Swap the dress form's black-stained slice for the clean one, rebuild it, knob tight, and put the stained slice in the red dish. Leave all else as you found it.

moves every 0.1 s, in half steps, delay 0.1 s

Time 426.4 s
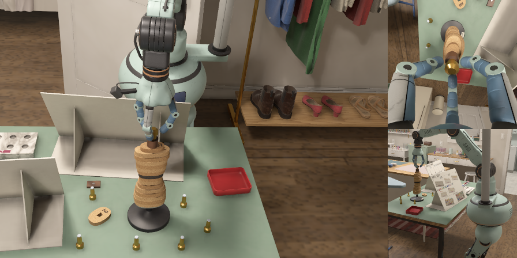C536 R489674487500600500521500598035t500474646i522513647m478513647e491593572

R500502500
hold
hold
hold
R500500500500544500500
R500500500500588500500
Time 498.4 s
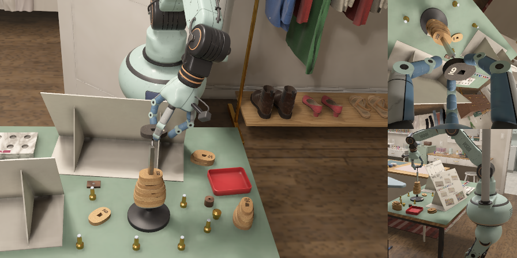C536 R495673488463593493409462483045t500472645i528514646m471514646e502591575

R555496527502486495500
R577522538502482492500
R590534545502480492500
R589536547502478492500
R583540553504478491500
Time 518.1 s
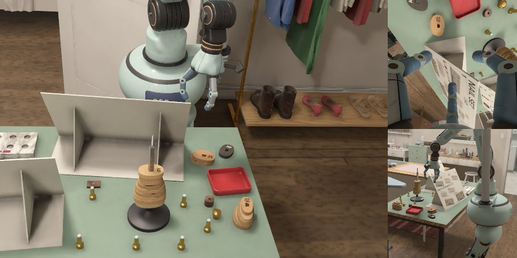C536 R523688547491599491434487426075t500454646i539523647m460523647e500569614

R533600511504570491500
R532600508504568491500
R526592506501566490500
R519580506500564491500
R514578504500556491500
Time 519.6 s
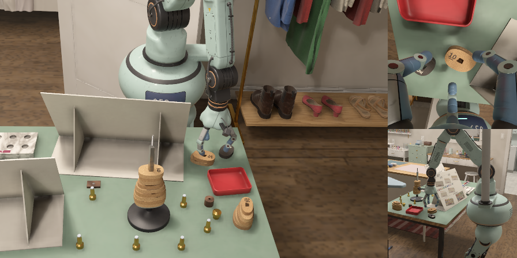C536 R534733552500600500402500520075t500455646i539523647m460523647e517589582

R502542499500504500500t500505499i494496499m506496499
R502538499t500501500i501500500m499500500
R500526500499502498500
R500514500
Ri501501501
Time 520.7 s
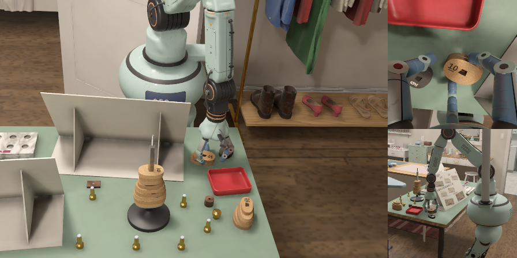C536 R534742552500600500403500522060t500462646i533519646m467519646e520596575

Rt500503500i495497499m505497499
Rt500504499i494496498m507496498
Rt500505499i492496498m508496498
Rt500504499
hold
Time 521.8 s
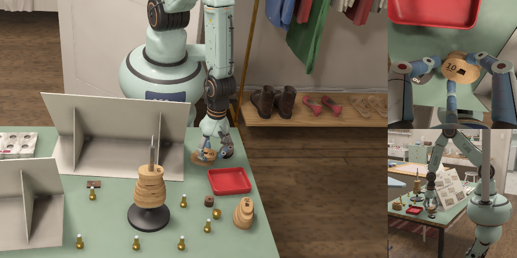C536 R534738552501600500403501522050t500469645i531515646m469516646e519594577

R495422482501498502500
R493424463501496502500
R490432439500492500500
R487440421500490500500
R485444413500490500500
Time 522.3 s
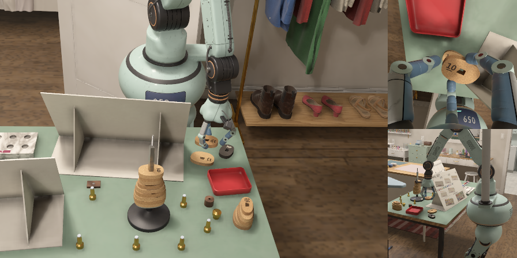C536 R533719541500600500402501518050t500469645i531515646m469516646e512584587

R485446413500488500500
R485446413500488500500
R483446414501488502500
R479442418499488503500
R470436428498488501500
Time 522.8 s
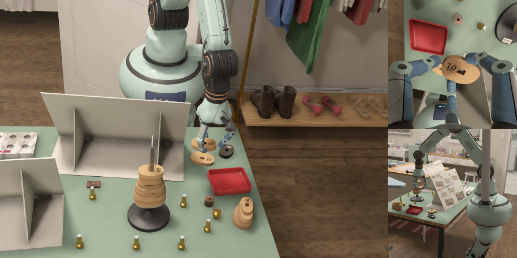C536 R528704518500600501400500507050t500469645i531515646m469516646e507586583

R462428446500488500500
R452420462500488500500
R445418482498488501500
R440418494498488501500
R437424489500488500500
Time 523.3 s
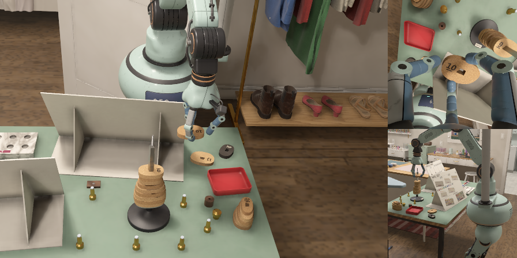C536 R516683506500600500400500496050t500469645i531515646m469516646e502584584

R436438478500488500500
R439460463501490502500
R445476452501490502500
R452492444501490502500
R458500443500492500500
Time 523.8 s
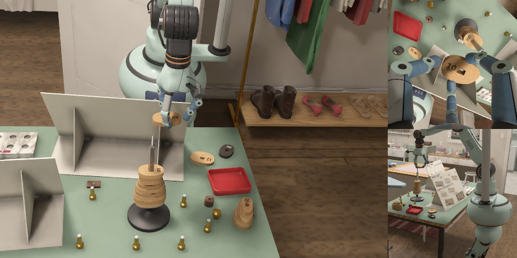C536 R500670497500600500401500485050t500469645i531515646m469516646e495584583

R468502454
R478502468498498501500
R492502486t500497502i498502501m502501501
Rm502502501
R500500500i498502501m503502501
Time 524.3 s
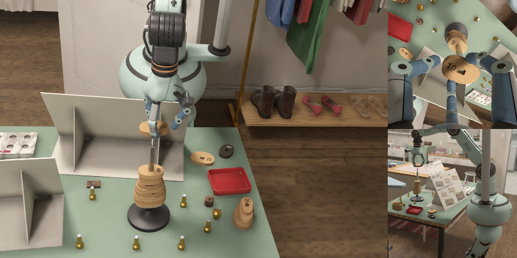C536 R494671488500600500402500482053t500468646i531516647m468516647e492591574

Rt500499500i497501500m504501500
Ri496501499
Rm505499499
Ri495500499
R500508500i495499499
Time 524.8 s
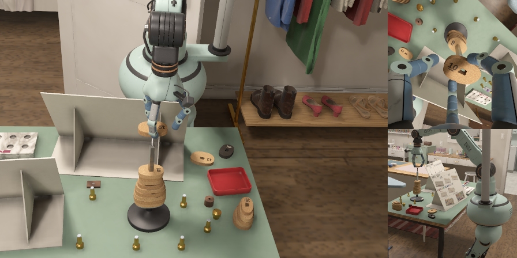C536 R494671488500600500402500482055t500466647i531518647m469518647e492591574

R500518500m506499499
R500528500i494498499m506498499
R502534499
R502538499i493498498m507498498
R500538500
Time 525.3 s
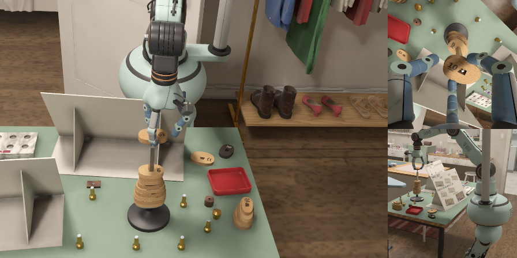C536 R494678488500600500402500482054t500466647i531518647m469517647e493592573

R500538500i493498498
R500536500499500503500m507499498
R501536502499500514500i492498498m508499498
R503534501496500527500
R505534502495500532500
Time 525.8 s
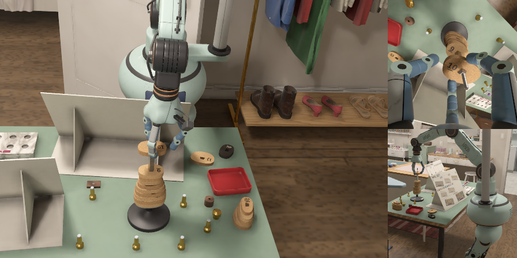C536 R494688489493600499402493482053t500466647i531517647m469517647e494594571

R505532502494500535500i491499498m508499498
R504532500493500533500
R504534500495500528500m509499498
R502538499497500515500i490499498
R500542500
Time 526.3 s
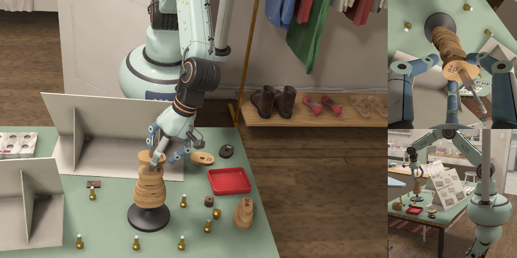C536 R494697488466594494408465483053t500466647i531517647m470517647e502597569

R500538500499500498500i490499498
R500532500t500496500i493501499m506501499
R500518500t500490500i499505499m499505499
Ri501506499m498505499
Ri502506499m498505499
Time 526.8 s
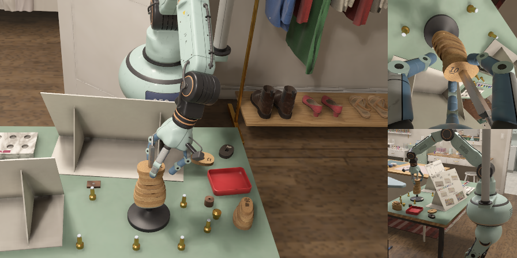C536 R495704488466594493408466483060t500460647i531519646m468519646e503601567

Ri503504500m497504500
Ri503502500m497502500
Ri504499501m496499501
Ri504498501
hold
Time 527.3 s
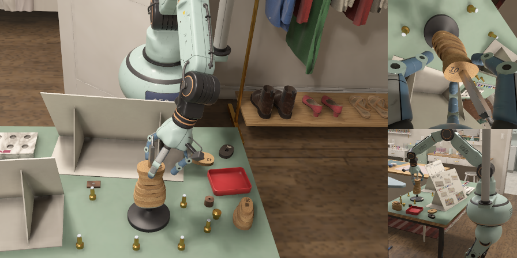C536 R494704488466594493408466483070t500456647i536523646m464523646e503601567

hold
R510494501
R525486505
R546476514
R561474524
R565488540502504495500
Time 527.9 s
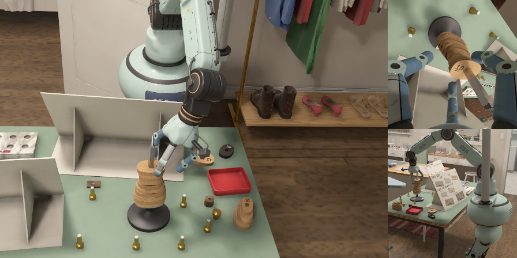C536 R500702490466594493408466483071t500456647i538522647m463522647e505599568

R564508556503510489500t500494500i505503500m495503500
R558526569502514487500m494503500
R554540580502514487500
R553544585502514487500
R550544584501514486500
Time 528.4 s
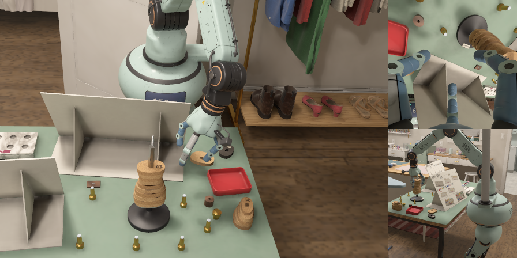C536 R516705506473596497404473491082t500451647i542524647m458524647e510593575

R549542587500516484500i501500500
R546540589501516486500
R539538593501514486500
R532538594501514486500
R527538597501514486500
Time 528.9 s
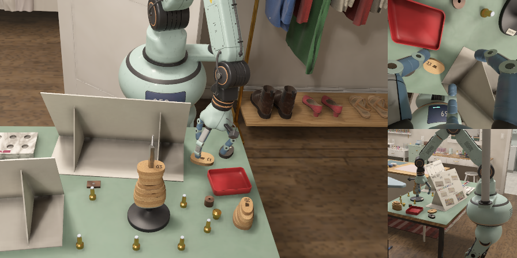C536 R529716530485599500401485505083t500450647i543525647m457525647e513588582

R523542592499516485500
R517554570499514485500
R510564544501512488500
R504556520501508493500
R501536506499504494500
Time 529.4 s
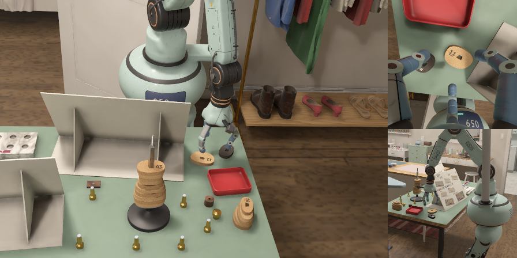C536 R535730551497600500402497518083t500450647i543525647m457525647e517588583

R499518503498502496500
hold
hold
hold
R500512500t500502500i498499500m502499500
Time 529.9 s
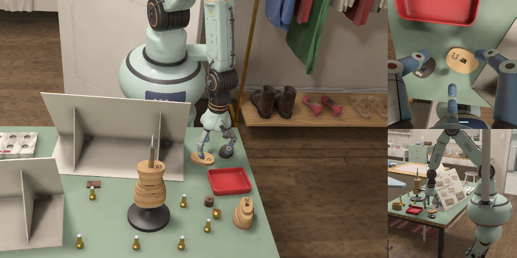C536 R535735552500600500402500520083t500450647i543525647m457525647e518591581

R497524499500502500500t500506499i493496499m507496499
R497536499t500502500i498499500m502499500
R497542499t500505499i494496499m506496499
R497538499t500500501i501501500m499500500
R497528499500502500500
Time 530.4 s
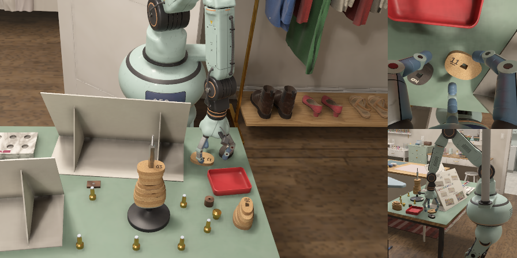C536 R534742552500600500402500521074t500454646i539522647m461522646e520596576

R498514501
R498504501500500500500
hold
Rt500506499i496497500m504498500
hold
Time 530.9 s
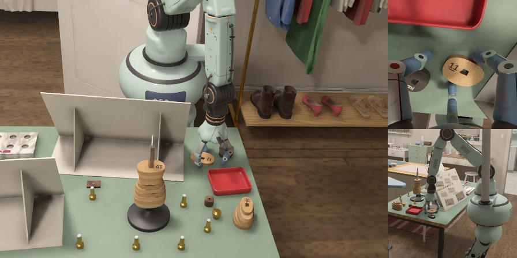C536 R534746552500600500402500521075t500454647i540523646m460522646e521599573

Rt500506499i496498500m504498500
Rt500504500i496498500m504498500
Rt500501500i498499500m502499500
Rt500504499i494497499m506497499
Rt500504499i493496499m507497499
Rt500505499i492496498m508496498
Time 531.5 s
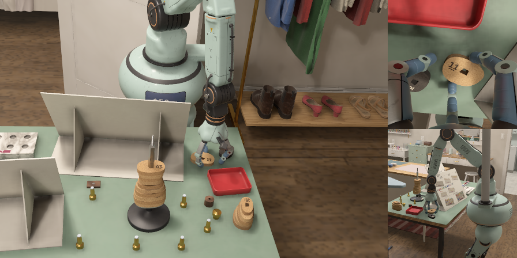C536 R534746552500600500402500521063t500462646i535520647m465520646e520599573

Rm507497499
Rt500497501i498501500m502501500
Ri498502501m503502501
Ri498503501
Ri497502500m504501500
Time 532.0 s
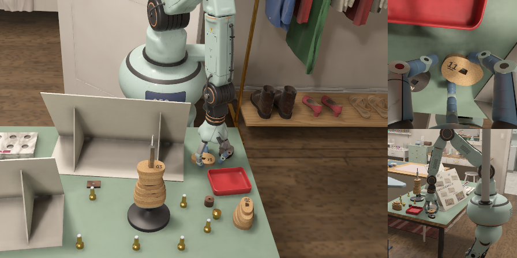C536 R534746552500600500402500521061t500464646i535518647m465519647e520599573

Ri496501500
R500500500m505500500
R500488500i495500499
R500472500m505499499
R500448500i494499499m506498499
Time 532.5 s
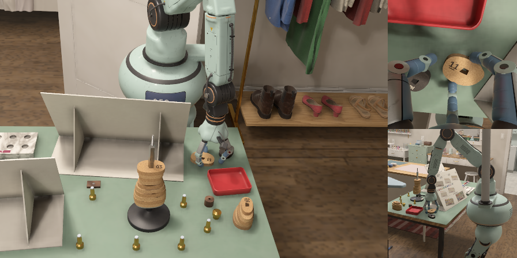C536 R534744552500600500402500521063t500463646i535520647m465520647e520598574

R500428496
R500418487500498500500i494498499
R499416473500496500500m507498499
R497414456502492499500i493498498
R496416443503490501500m507498498
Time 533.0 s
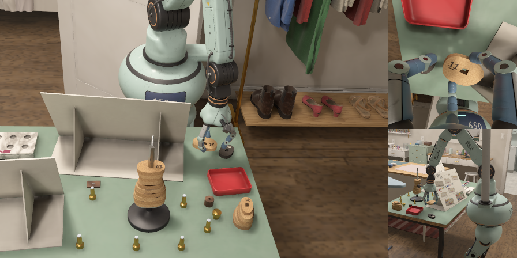C536 R534725549500600499402500520062t500463646i535520647m466519647e514585586

R497418436501488502500
R497416431500488500500i492498499m508499498
R498416433500488500500
R495416432500488500500
R487420434500490500500
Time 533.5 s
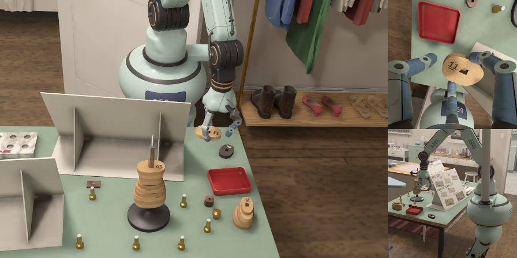C536 R533702532500600500400500509061t500463646i535519647m466519647e508580591

R478420434500490500500i491499498m508499498
R462424439498488501500m509500498
R448428446498488501500i490499498
R430434458501488502500
R417444465501488502500
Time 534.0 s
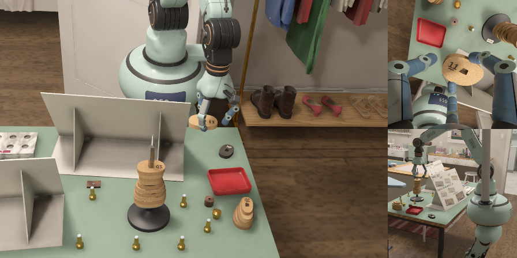C536 R525681515500600500400500499061t500463646i534519647m466519646e503579591

R417456463500488500500m510499498
R423466458498490501500i489499498
R434482449499490503500
R444492442501490502500m511499498
R452502437500492500500
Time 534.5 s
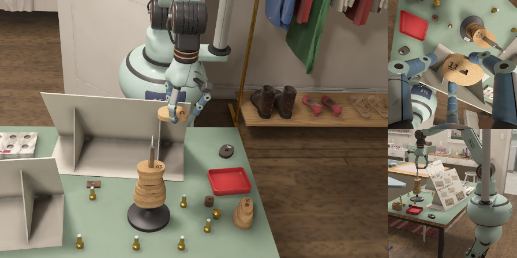C536 R505670504500600500401500488061t500463646i534519647m466519646e496581587

R457504437498494501500m511498498
R470504453498494501500i488499498
R481504469m512498498
R492502486
Ri488498498
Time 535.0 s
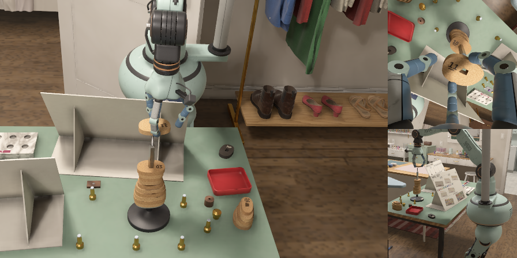C536 R495671490500600500402500482061t500463646i534519647m466519646e493590575

hold
R500500500i487498498m513498498
hold
R499510498500498500500
R499520498m513497498
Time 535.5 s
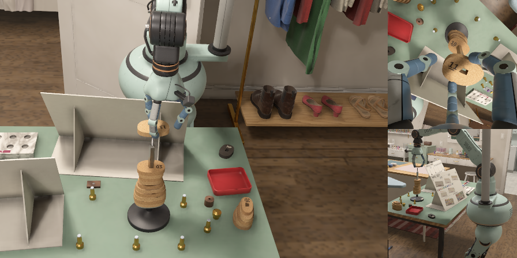C536 R494671489500600500402500482061t500463646i534519647m466519647e493590575

R500530500i486498497
R500534500m514497497
R500536500
R500538500
R500538500
